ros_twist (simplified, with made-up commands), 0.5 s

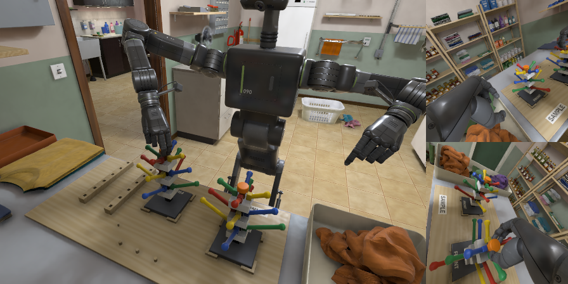R 443 -203 247, 0 0 -100, 66 75 0, 23, tips 14 28 124, 23 67 125, 6 66 125, -10 42 57, -22 41 51. L 361 325 313, 15 -39 -91, -93 26 -26, 18, tips 15 -24 124, 16 -70 125, 6 -44 74, -10 -40 66, -22 -39 60. Base. Camera 959 189 644, -80 -34 -50, -40 92 2

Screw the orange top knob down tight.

right_twist: {linear: {x: -0.001, y: 0.000, z: -0.001}, angular: {x: 0.01, y: 0.01, z: -1.12}}
right_gripper: {position: 0.008}
right_thumb: {thumb_x: 0.000, thumb_y: -0.019, thumb_z: 0.008}
right_index: {index_x: 0.002, index_y: 0.008, index_z: 0.003}
right_middle: {middle_x: 0.000, middle_y: 0.008, middle_z: 0.005}
right_ring: {ring_x: 0.000, ring_y: 0.000, ring_z: 0.000}
right_little: {little_x: -0.001, little_y: 0.003, little_z: -0.002}
left_twist: {linear: {x: 0.000, y: 0.000, z: 0.000}, angular: {x: 0.00, y: 0.00, z: 0.00}}
left_gripper: {position: 0.018}
left_thumb: {thumb_x: 0.000, thumb_y: 0.000, thumb_z: 0.000}
left_index: {index_x: 0.000, index_y: 0.000, index_z: 0.000}
left_middle: {middle_x: 0.000, middle_y: 0.000, middle_z: 0.000}
left_ring: {ring_x: 0.000, ring_y: 0.000, ring_z: 0.000}
left_little: {little_x: 0.000, little_y: 0.000, little_z: 0.000}
cmd_vel: {linear: {x: 0.000, y: 0.000}, angular: {z: 0.000}}
